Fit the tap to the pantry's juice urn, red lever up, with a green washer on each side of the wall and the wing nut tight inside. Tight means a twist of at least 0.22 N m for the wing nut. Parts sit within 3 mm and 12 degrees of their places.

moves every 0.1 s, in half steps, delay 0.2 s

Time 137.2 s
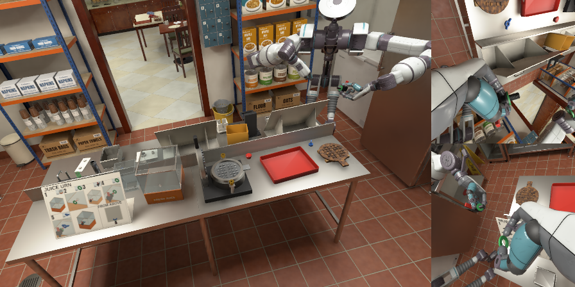C537 R633686662550560563531556423014t525533634i526580635m509555583e556682746 L687709646435491576527404512010t522464653i524423654m509444579e830671663

B513539466
B512537468
B512536469
B512534470
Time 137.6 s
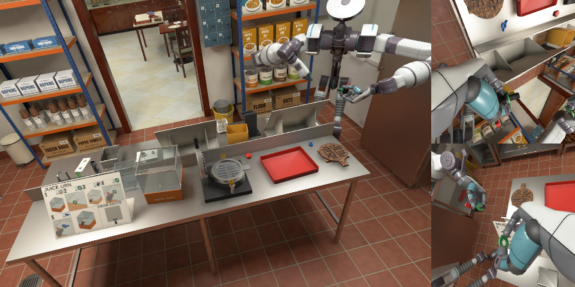C537 R633686660556560557523556420014t525533634i526580635m509555583e565682751 L685709638443491582528404509010t522464653i524423654m509444579e829671641

B511533471
B510531473
B510529474
B509526476
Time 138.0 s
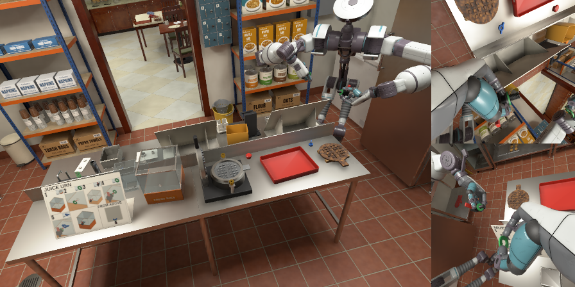C537 R633686658560560552516556418014t525533634i526580635m509555583e573682754 L683709632450491586528404507010t522464653i524423654m509444579e827671622

B508524478
B507522481
B506520483
B506518485
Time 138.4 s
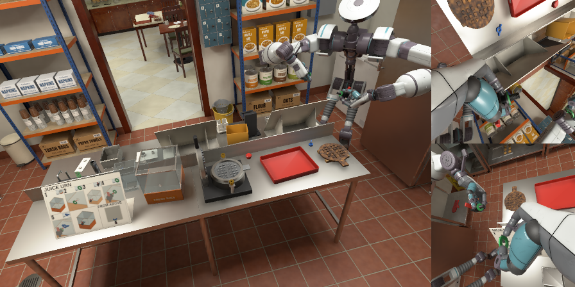C537 R633686656564560548510556418014t525533634i526580635m509555583e579682756 L680709626457491590529404505010t522464653i524423654m509444579e823671607

B505515487
B504512489
B503509492
B502507494
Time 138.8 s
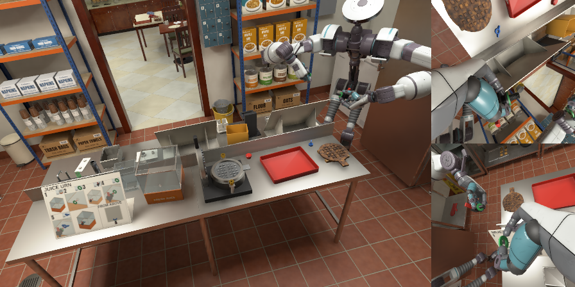C537 R632686655566560545506556417014t525533634i526580635m509555583e583682757 L679709623461491591529404504010t522464653i524423654m509444579e821671597

B501504496
B501502498
B501502500
B503504501
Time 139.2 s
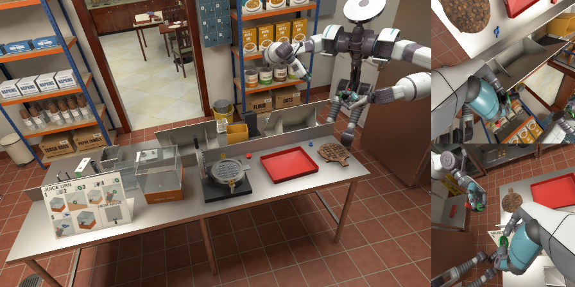C537 R632686654567560544505556417014t525533634i526580635m509555583e585682758 L678709622462491592529404503010t522464653i524423654m509444579e820671593

B505506501
B508508501
B510511501
B511514501
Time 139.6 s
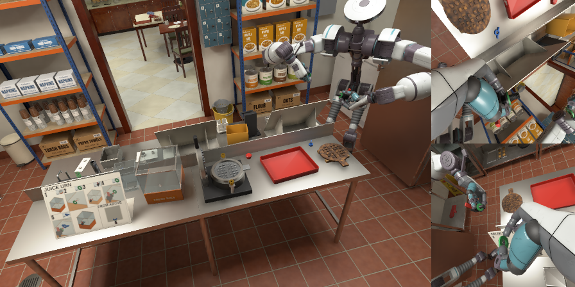C537 R632686653567560544505555417014t525533634i526580635m509555583e586682756 L678709621462492592529404503010t522464653i524423654m509444579e820671592

B513516501
B515518501
B517520501
B519522502
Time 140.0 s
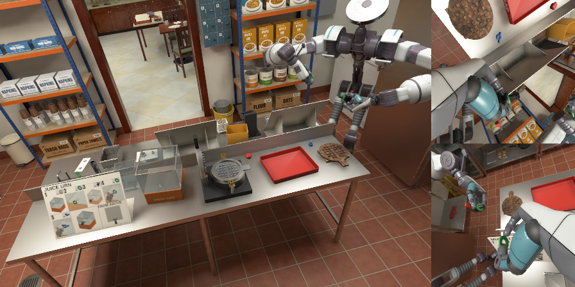C537 R634686646567560544505556417014t525533634i526580635m509555583e587682749 L680709614462492592529404503010t522464653i524423654m509444579e822671585

B521523502
B523525502
B524528502
B526530503
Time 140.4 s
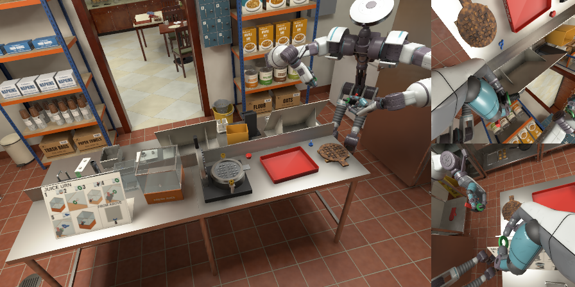C537 R636686634567560545506556417014t525533634i526580635m509555583e588682737 L682709602461492592529404503010t522464653i524423654m509444579e824671574

B527532503
B528533503
B530535502
B531536503
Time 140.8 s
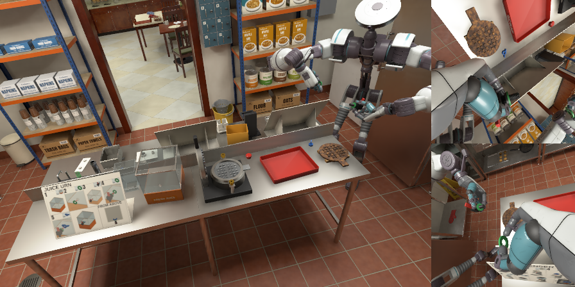C537 R639686618566560545506556417014t525533634i526580635m509555583e591682720 L686709586461492592529404504010t522464653i524423654m509444579e828671559

B532537503
B533538503
B535540503
B535541503
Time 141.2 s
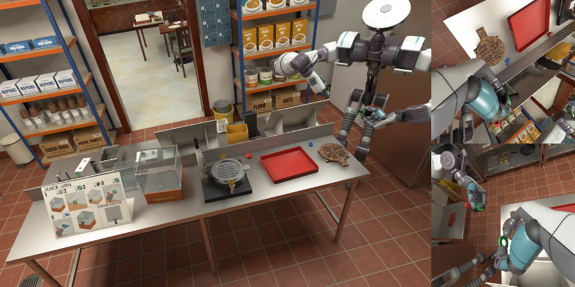C537 R643686598566560546507556417014t525533634i526580635m509555583e594682700 L690709566460492591529404504010t522464653i524423654m509444579e832671541

B536541504
B536542503
B537543504
B537543503
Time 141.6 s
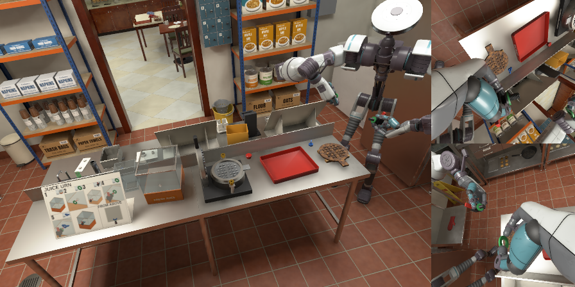C537 R648686575565560546508556417014t525533634i526580635m509555583e598682677 L695709544459491591529404504010t522464653i524423654m509444579e837671520

B537543504
B538544503
B538544504
B538544503
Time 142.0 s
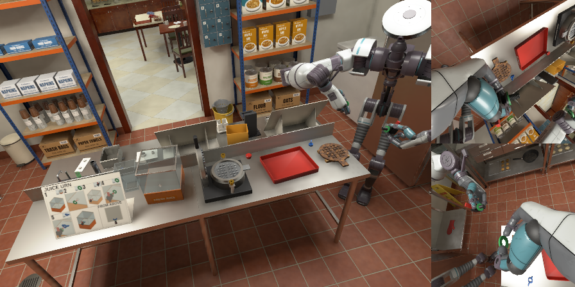C537 R653686551565560547508556417014t525533634i526580635m509555583e602682653 L700709521458491590529404504010t522464653i524423654m509444579e843671498

B537543504
B537543503
B536542504
B536542503
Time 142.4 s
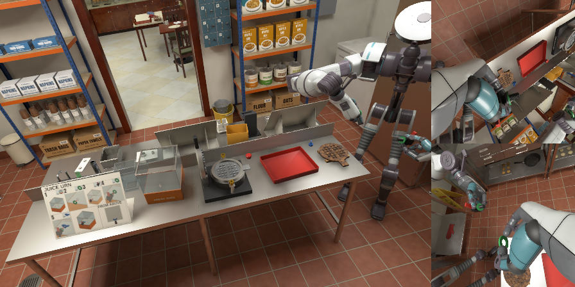C537 R659686527564560548509556417014t525533634i526580635m509555583e607682628 L706709497457491590529404505010t522464653i524423654m509444579e849671476

B536541503
B535540503
B534539503
B533538503
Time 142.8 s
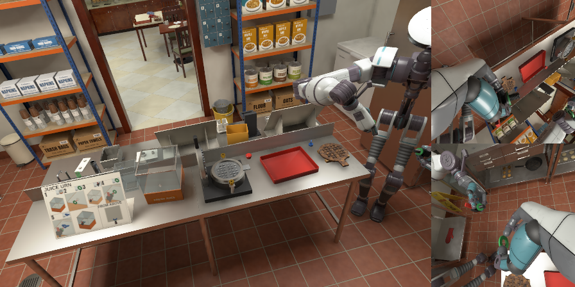C537 R664686504564560548510556418014t525533634i526580635m509555583e611682605 L712709475457491590529404505010t522464653i524423654m509444579e855671455

B532537503
B530536503
Lt504478494 B529534503
B528533503
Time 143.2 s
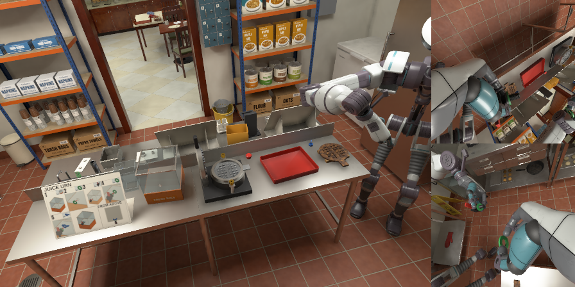C537 R670686483564560549511556418014t525533634i526580635m509555583e616682583 L718709454456491589529404505010t522464653i524423654m509444579e861671435

B527531503
B525529502
B524527502
B522525502
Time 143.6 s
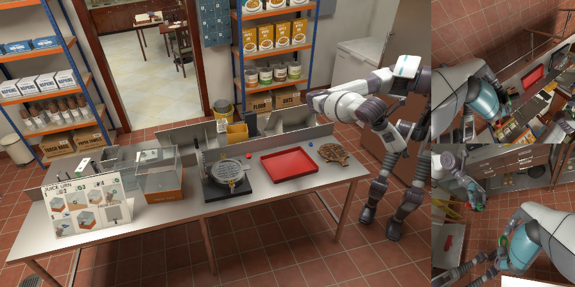C537 R675686465563560549511556418014t525533634i526580635m509555583e620682564 L723709436455491589529404505010t523464653i524423654m509444579e866671419

B520523502
B518521502
B517520502
B515517501
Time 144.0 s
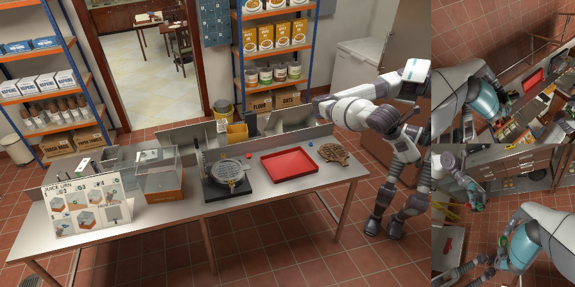C537 R678686450563560550512556418014t525533634i526580635m509555583e623682550 L727709422455491589529404505010t523464653i524423654m509444579e870671406

B513515501
B510512501
B508510501
B507508500
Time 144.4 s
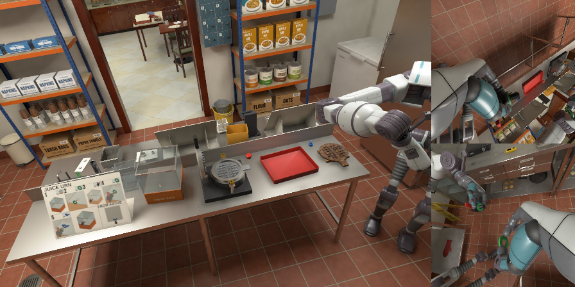C537 R681686441563560550512556418014t525533634i526580635m509555583e625682540 L729709412454491589529404505010t523464653i524423654m509444579e873671397

B505505500
B503503500
B502502499
B503504493
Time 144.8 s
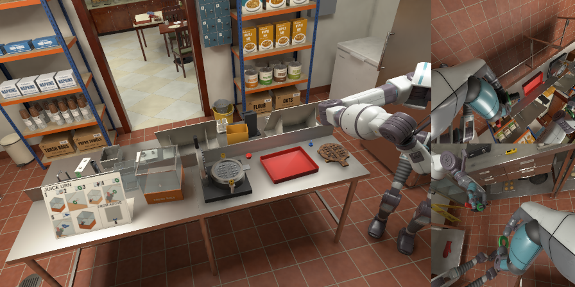C537 R682686436563560550512556418014t525533634i526580635m509555583e626682535 L731709408454491588529404506010t523464653i524423654m509444579e874671392

B507507484
B512511475
B517516466
B521520458
